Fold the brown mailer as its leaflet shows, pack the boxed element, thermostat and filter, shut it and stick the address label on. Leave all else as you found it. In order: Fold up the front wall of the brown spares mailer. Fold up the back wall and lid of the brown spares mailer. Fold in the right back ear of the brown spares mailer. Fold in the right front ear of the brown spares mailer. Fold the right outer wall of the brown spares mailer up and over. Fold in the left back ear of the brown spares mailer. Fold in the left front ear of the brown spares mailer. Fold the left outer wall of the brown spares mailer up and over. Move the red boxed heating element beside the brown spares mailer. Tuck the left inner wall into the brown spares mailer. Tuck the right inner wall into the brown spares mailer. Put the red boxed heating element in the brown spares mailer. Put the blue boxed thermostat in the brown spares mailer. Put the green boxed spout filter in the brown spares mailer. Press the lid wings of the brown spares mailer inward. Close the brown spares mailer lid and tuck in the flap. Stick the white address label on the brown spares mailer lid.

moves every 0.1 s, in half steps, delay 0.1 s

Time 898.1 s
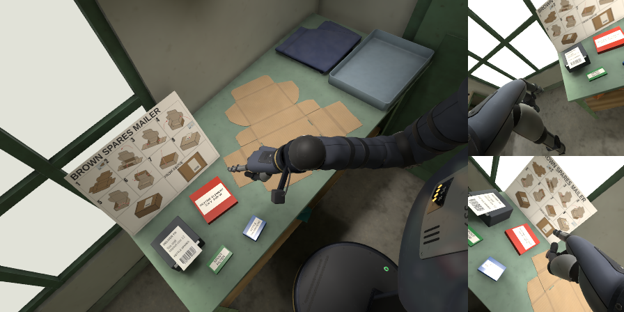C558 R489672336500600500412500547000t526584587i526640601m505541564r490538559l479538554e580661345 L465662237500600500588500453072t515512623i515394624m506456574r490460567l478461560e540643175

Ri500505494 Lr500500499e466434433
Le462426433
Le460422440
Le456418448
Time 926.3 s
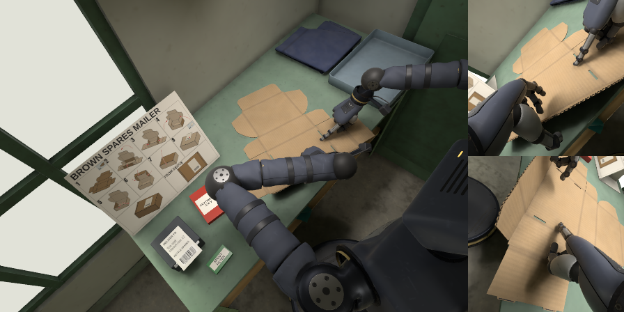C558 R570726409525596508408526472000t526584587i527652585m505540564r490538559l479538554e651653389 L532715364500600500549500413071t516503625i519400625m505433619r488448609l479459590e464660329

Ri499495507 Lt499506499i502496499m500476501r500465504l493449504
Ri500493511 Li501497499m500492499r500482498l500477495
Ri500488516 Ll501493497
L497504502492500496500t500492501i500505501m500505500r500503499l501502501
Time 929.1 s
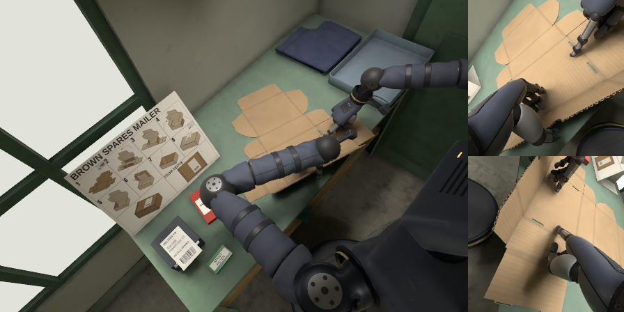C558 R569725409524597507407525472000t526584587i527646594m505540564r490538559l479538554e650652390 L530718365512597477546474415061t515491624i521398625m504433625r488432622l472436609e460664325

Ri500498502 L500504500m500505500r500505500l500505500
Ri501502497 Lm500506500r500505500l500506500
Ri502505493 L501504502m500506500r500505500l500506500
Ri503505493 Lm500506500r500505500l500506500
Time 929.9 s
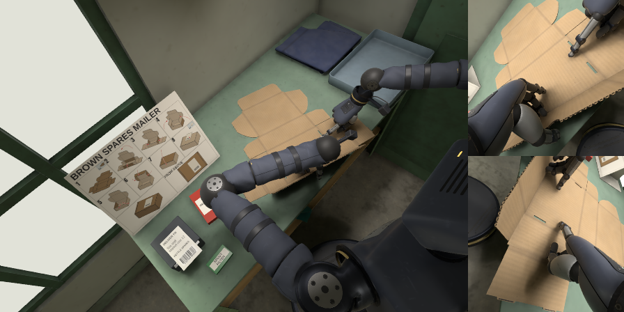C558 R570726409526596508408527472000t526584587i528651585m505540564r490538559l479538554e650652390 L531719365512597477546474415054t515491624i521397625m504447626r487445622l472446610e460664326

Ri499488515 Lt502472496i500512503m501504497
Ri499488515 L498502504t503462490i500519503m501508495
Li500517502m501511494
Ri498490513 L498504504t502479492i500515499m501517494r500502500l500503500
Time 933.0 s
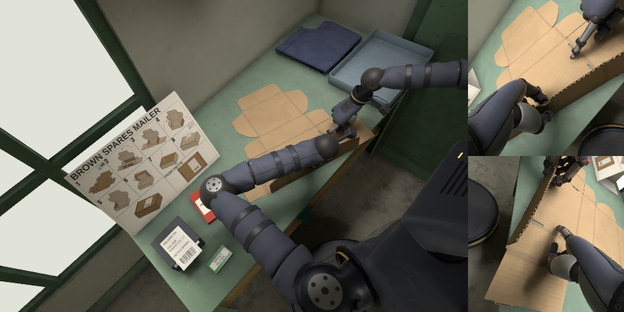C558 R569725409524597507407525472000t526584587i527646594m505540564r490538559l479538554e650652390 L530718367512597478545475414015t516456621i520438623m502413634r487443623l472444610e460664325

Ri501486514
hold
hold
R516470518501502492500
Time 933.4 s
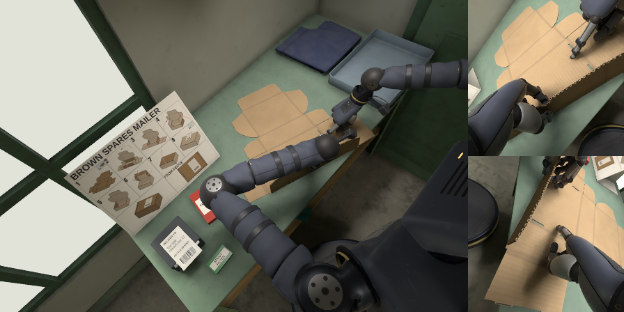C558 R569725409524597507407525472000t526584587i527646594m505540564r490538559l479538554e650652390 L530718367512597478545475414019t516456621i520438623m502404632r487443623l472444610e460664325

R524432535501506494500i500486514
R528430564501506502500e510474493 Lm500483497
R533450586498502507500i499506494 L499506498m501482496r502512495e501494502
R535464602497500510500i499510491 L497476500m503482496
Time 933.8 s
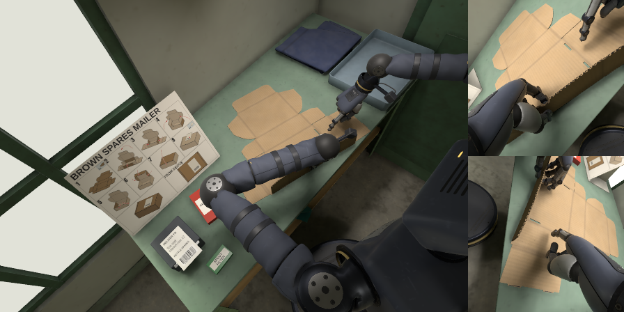C558 R574713418523597507406524475000t526584587i528632607m505540564r490538559l479538554e653649388 L530718367511597478545475414021t516454621i520438623m501398632r487443623l472445609e460663326

R536472606497500510500i499509491 L497440502t502482491m502485495
R537472605497500510500 L497416502i500503499m500492496
R537476595497500512500i500502498 L497412500499500498500t500487493i500508498m498500499r500505498
R525494559497502512500 L496414501
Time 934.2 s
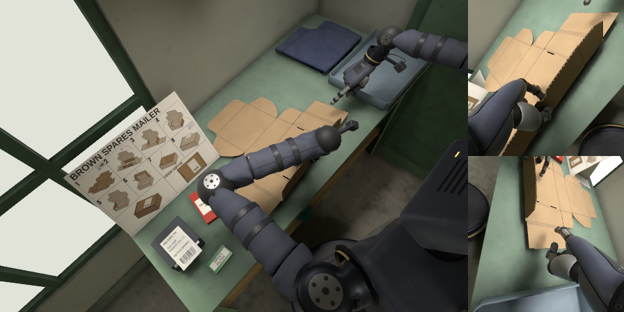C558 R581708438517599504405517474000t526584587i527642598m505540564r490538559l479538554e649651390 L530707367512597478546475415029t518450619i520434624m503379626r488448621l473446609e460657325

R513516520498502511500e503510500 L494414502498502501500e502446496
R507526500498502511500 L494414502498504501500e503426490
R509526496498502511500 L495414504e502426486
R508528497498500511500 L492416503500502500500e506442488
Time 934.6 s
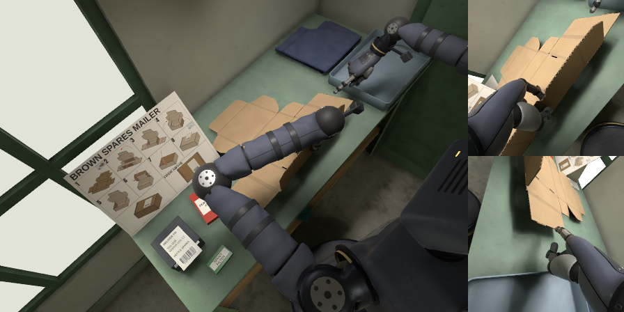C558 R584710445506600501403506475000t526584587i527644597m505540564r490538559l479538554e649655390 L528686368512597477544474414027t518450619i520435623m501382627r487448621l473446609e460641323

R506526498498500511500 L492422503500504500500e503448485
R504516499 L495450504e503460488
R502504499500502503500 L498482501
hold
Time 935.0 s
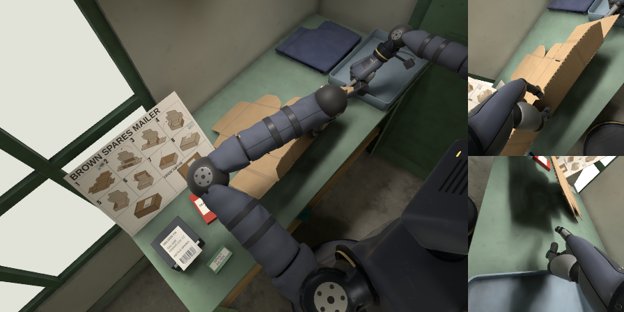C558 R585714445500600501403500475000t526584587i527644597m505540564r490538559l479538554e651657390 L527673368511597477543474413027t517450619i520434623m501382627r487448621l473446609e461634321

hold
hold
hold
L502500499
hold
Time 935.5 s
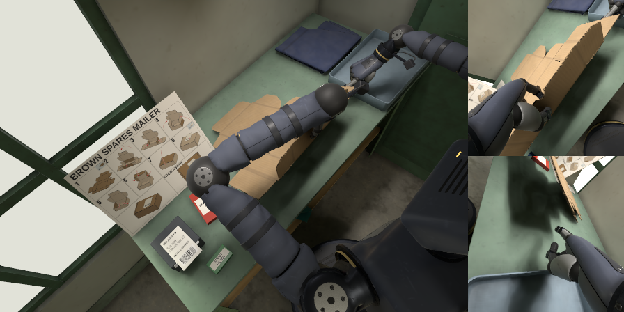C558 R585714445500600500403500476000t526584587i527644597m505540564r490538559l479538554e651657390 L527673368511597477543474413027t517450619i520434623m501382627r487448621l473446609e461634321

hold
hold
R498506501 L500500497500510500500
R497514502 L501500494500520500500
R496516505500498500500 L501500494500524500500m500502500
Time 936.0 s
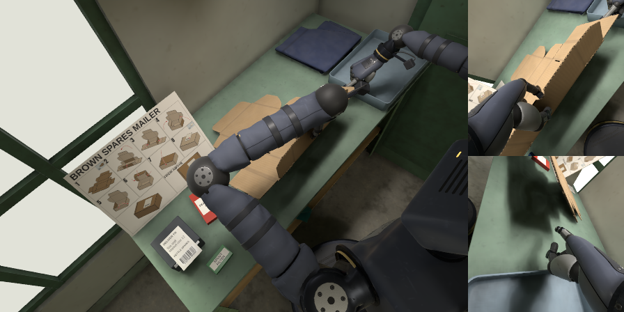C558 R585715445500600500403500476000t526584587i527644597m505540564r490538559l479538554e650658390 L527673368510597476538474411027t518450619i520434624m501382627r487449621l473446609e460634321

R496514505 L502500496499524498500r501503499
R497508502500500500500 L502500496499524498500r500502499
R500504500 L501498494500524500500r500501500
L502498493500524500500r500502499
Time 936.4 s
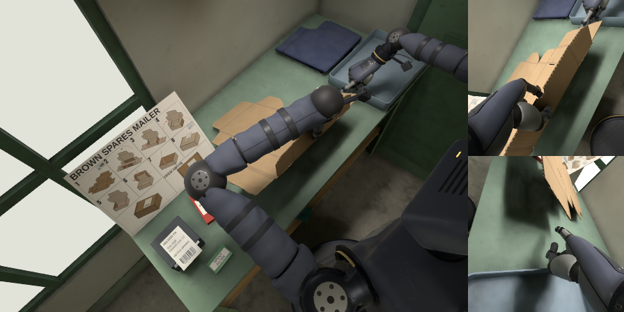C558 R584718446500600500403500475000t526584587i527644597m505540564r490538559l479538554e649659390 L527673367507597475524474407026t518449619i520433624m501384627r488451620l473446609e459636320

L502500493500524500500t499489494
L502500496500524500500
L500500497499522498500
L500500497499514498500
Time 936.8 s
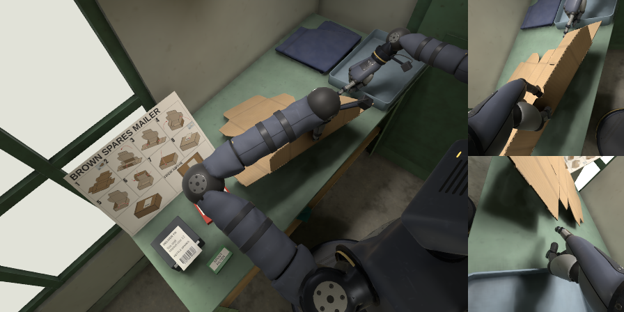C558 R584718446500600500403500475000t526584587i527644597m505540564r490538559l479538554e649659390 L528673366501597474505474404026t518449619i520433624m501384627r487451620l473446609e457638319

hold
hold
hold
R468504504500492500500
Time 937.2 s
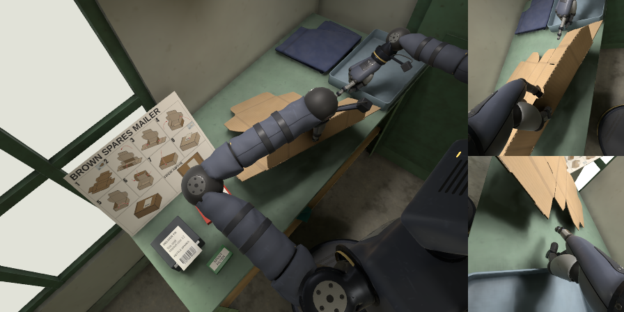C558 R584718446500600500403500475000t526584587i527644597m505540564r490538559l479538554e649659390 L528673366500596474501474404026t518449619i520433624m501384627r487451620l473446609e457639319

R434508510500486500500
R417512510500484500500
R420514508500486503500
R426518496497488510500e432516514
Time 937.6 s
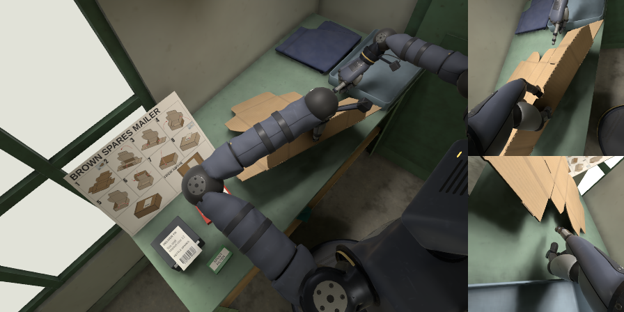C558 R571720448500600500406500466000t526584587i527644597m505540564r490538559l479538554e634662395 L527673366500596474501474404026t518449619i520433624m501384627r487451620l473446609e457639319

R431520482495494516500
R435522474491498522500
R434524470491498524500
R434522470491498524500
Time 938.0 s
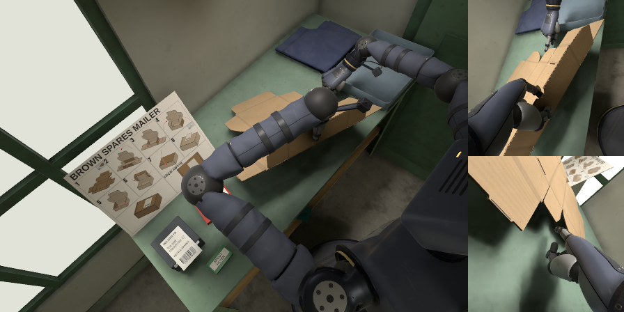C558 R558723444489599496408488463000t526584587i527644597m505540564r490538559l479538554e628666396 L528673366500597474501474404026t518449619i520433624m501384627r487451620l473446609e457638319

R435520467489498526500 L500506500
R435520467489498526500 L500534500
R441518472491500524500e480552490 L500568500
R466510488495506516500e494542492 L500584500
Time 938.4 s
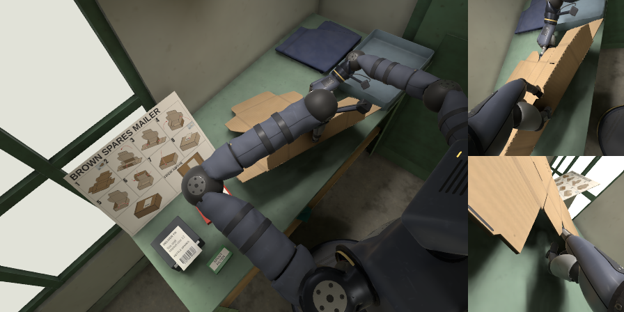C558 R541729437469594487413467463000t526584587i526643598m505540564r490538559l479538554e622678394 L528678365500596474501474404026t518449619i520434624m501384627r487451620l473446609e456642319

R492500506497510510500i502502497e508520494 L498586501
R505492514499510506500i505503495e513502498 L501586502
R508494511501510504500i507505493 L501586502
R505494506i508505492 L500586503
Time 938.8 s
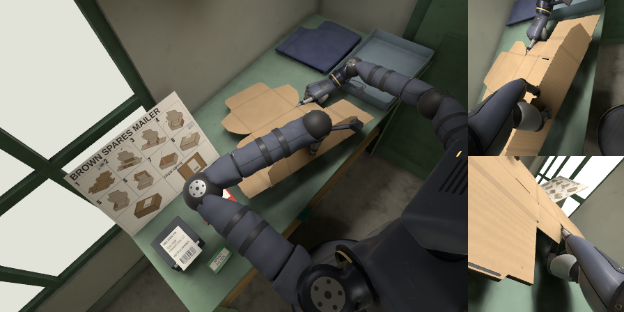C558 R539729438462592487413460471000t526584587i526643597m505540564r490538559l479538554e623680393 L528696365500596473501473404026t518450620i520435624m501384627r487452620l473446609e454652319

R503496498i507504494 L500582503e497538500
R501496494i504502497 L500570503m499501501
R501496492501496502500i500499503 L500556503i500506498m497503502
R503496490i497495507 L501548502
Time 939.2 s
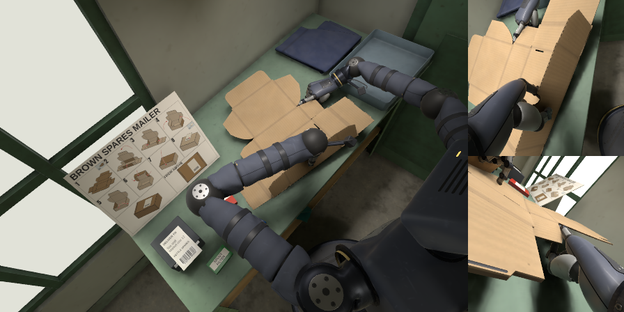C558 R540729439462591487413460473000t526584587i530645594m505540564r490538559l479538554e624680393 L528711365500597474501474403027t518451620i520435624m501382626r487451620l473446609e454658319

R504492492503494500500i495496505 L500546500
R507480490503488500500i495500500 L499532498
R509464486502480499500i497508491
R510462487504478495500i500508490
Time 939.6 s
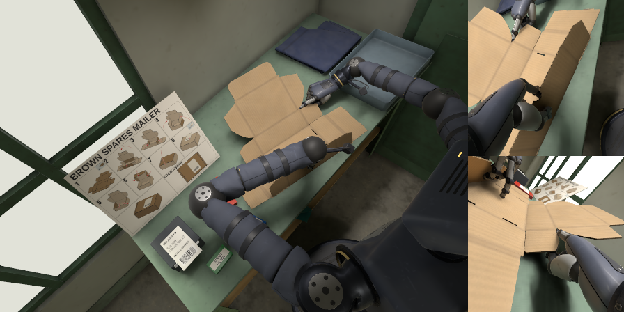C558 R541727436463592486415460467000t526584587i523637604m505540564r490538559l479538554e625679394 L528717366500597477501477403026t519449619i520434624m498382627r487452620l473446609e454662319

R509466488506478491500i504506492 Lm501502501
R509468488504480489500i508506492
R510468490504482489500t502498498i511510487 L499520496
R504480492502488493500t501499498i511511485
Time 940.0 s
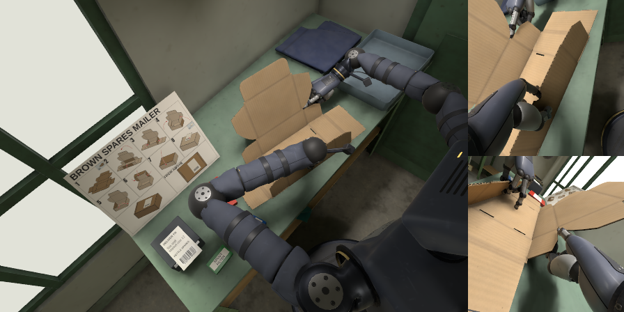C558 R544721433472595485418468453000t526584587i526639601m505540564r490538559l479538554e623674395 L528717366500598478501478402026t519449619i520434624m496382626r487452620l473446609e454662319

Rt500500501i508511484
Ri501510487
Rt499501501i494502498 Lm500501500
Ri489495508 Lm499500500
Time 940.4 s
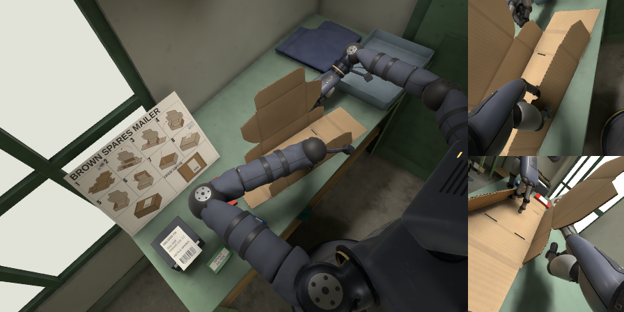C558 R544719433475596485419471449000t527583587i533650587m505540564r490538559l479538554e622673395 L528718366500597477501477403025t519448618i520434624m498383627r487451620l473446609e454663319

Ri489488515 Lr501503499
Ri493491510 Lt498491496m501501501
Ri501500499
Ri510506494
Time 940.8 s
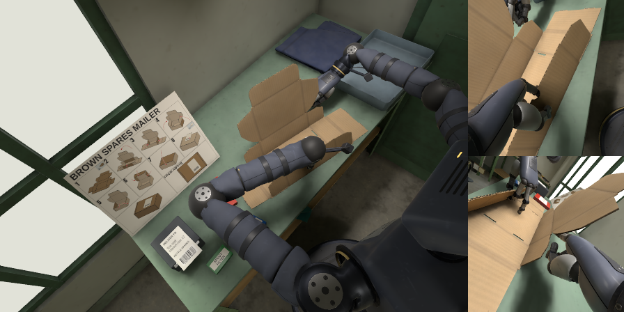C558 R544719433475595484419470450000t526584587i518638603m505540564r490538559l479538554e622673395 L528718366500597475501475403024t519448618i520433624m498383627r487450620l473446609e454663319

R500500497502496499500i514505494
R498490487507486492500i514504494
R498480474512478486500i514503493
R507474470517480479500i509504493e512456506
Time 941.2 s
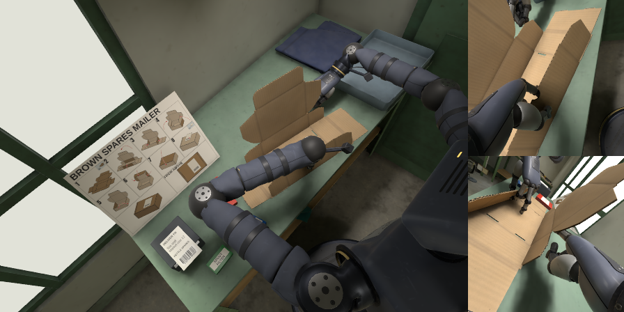C558 R544718431479597486421475444000t526584587i531641599m505540564r490538559l479538554e621670396 L528718366500597475501475403024t519448618i520433624m498384627r488450620l473446609e454663319

R517472469521488474500i501506491e526454505
R521472471522492473500i492506493e533452500
R521474474522494473500i486504496e526454498
R518478474522496473500i486497504
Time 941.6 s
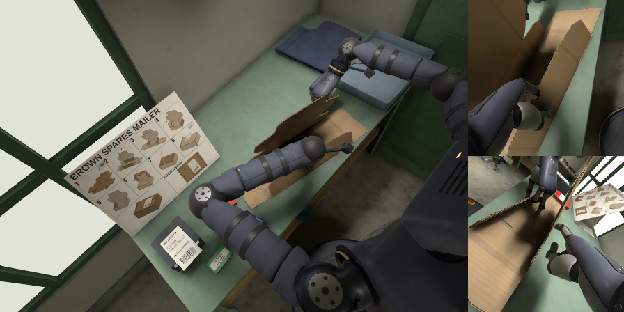C558 R548713426496600497423495436000t526584587i530646592m505540564r490538559l479538554e626663396 L528718366500597475501475403024t519448618i520433624m498384627r487450620l473446609e454663319

R515480473524496472500i491495506
R514484472524496472500i502495508
R511486474524496472500i513495508
R507492477524498472500i513493510
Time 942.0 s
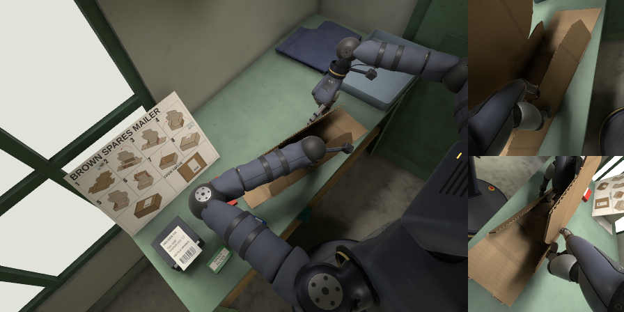C558 R552708421516598515427522436000t526584587i515645594m505540564r490538559l479538554e629654396 L528718366500597475501475403024t519447618i520433624m498384627r487450620l473446609e454663319

R506496475524498472500i513491510
R508498474524496472500i513496504 L500514497
R507500477522494473500i514500498e476466498
R506504485513494480500i514503495
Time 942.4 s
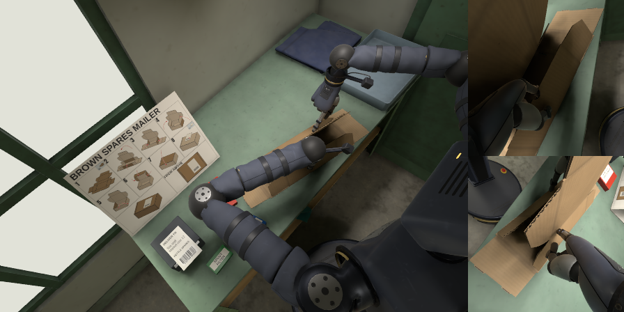C558 R554705416533589531432545442000t526584587i520642598m505540564r490538559l479538554e627647395 L528718366501597476501476403024t519448619i520433624m499384628r487450620l473446609e454663319

R504510495503494490500i514503495
R500514507489494506500i514503495
R498518517479494519500i514503495
R494516522475494524500i514501498 Lm498500500
